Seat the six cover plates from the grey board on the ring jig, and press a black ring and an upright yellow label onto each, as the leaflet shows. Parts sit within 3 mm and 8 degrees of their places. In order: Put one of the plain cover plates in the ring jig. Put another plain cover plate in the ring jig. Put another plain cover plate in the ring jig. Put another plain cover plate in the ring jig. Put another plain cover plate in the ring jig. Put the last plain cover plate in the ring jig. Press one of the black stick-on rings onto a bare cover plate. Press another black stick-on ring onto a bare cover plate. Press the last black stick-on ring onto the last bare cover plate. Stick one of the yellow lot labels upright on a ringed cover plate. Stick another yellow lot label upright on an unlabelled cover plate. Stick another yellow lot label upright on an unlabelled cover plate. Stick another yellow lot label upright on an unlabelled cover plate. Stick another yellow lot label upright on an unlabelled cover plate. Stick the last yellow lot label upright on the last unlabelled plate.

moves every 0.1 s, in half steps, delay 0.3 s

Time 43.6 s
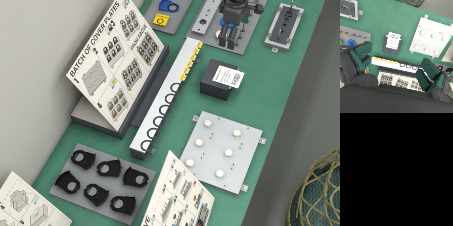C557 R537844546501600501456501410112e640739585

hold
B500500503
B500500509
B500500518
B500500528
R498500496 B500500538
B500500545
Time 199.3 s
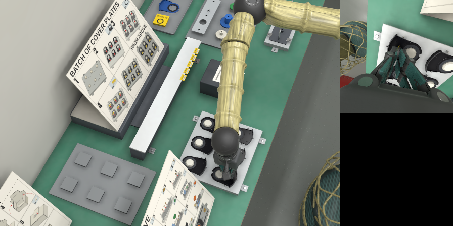C557 R531919457512599508409508540008e552839568

hold
R500502500502500504500
R500504500505500508500
R501504498504500509500
R501504498504500509500
R503500499
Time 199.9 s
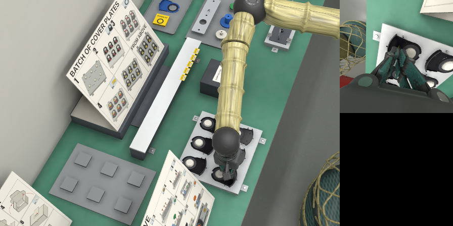C557 R531919458510599509409506540008e552838568

R506492499
R507490497
R507494497
R506496499
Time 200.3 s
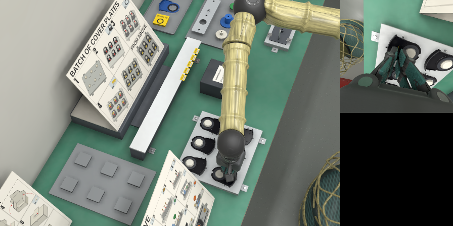C557 R532919457505599511408500540008e552837566

R504496498
R507492497
R508490495500500500510
R501492491492500502500
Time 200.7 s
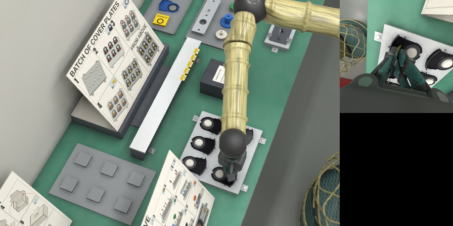C557 R533918457505599511408500540008e552836566

R497494486485500502526
R496498488482500503500
R496500488485500502500
hold
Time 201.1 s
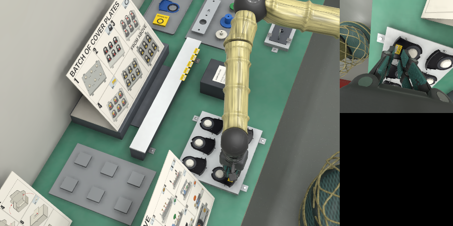C557 R534916455504600507408501540022e552835567

hold
hold
hold
hold
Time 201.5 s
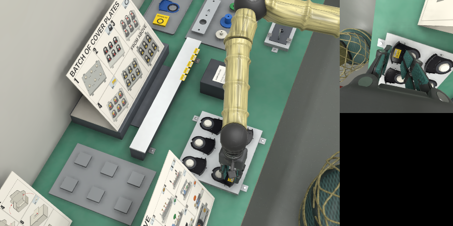C557 R533916453503600499408503540035e553837571

R513512494498500499488
R523520491498500496500
R517524492
R505522496
R501520498
R500516500e500514500
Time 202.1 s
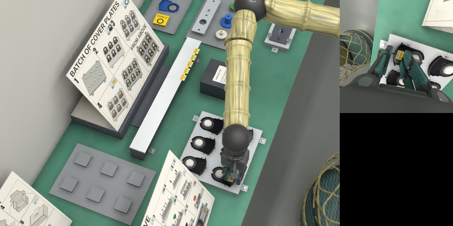C557 R535919452505600498408505540023e553839570

R500514500e498514499
Re499514502
hold
hold
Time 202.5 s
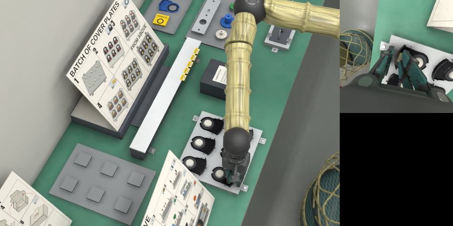C557 R536922452504600498408505540023e553841570

R501494503
R500476512500500500500
R495466544505502508500
R492464580509502515500
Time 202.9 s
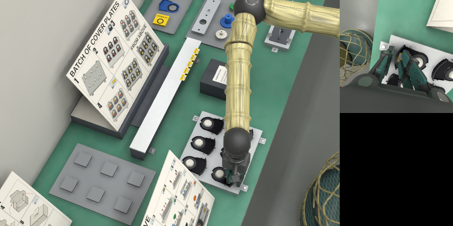C557 R536922452504600498408505540022e552842570

R489470604513500520500e530460576
R485474614514502523500e536466582
R486476616514502523500
R486476619514502523500
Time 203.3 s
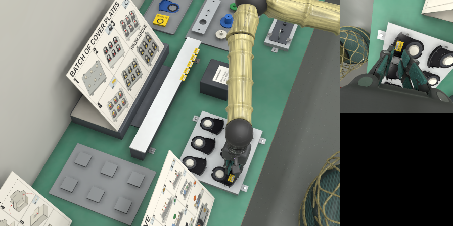C557 R535916461498600501409498541023e555835577

R486476619515502521500
R484476618515502521493e553474581
R484476618516502524500e556484580
R484476618516502524500e560486581
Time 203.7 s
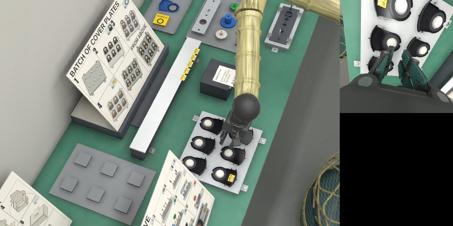C557 R532911487481598511411478540023e564827596

R484476618516502524500e564486578
R486476616515502521500e565492572
R484476618515502521500e572496577
R485476621516502524500e575502571
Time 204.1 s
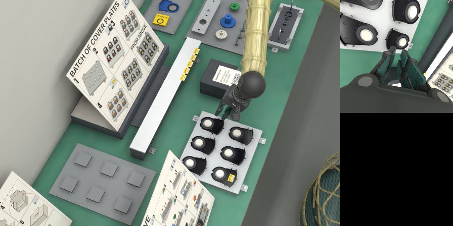C557 R529905513465591521417459538016e577823614

R484474618516502524500e578508571
R486476616516502524500
R486486616516502524500
R487496615514502523500
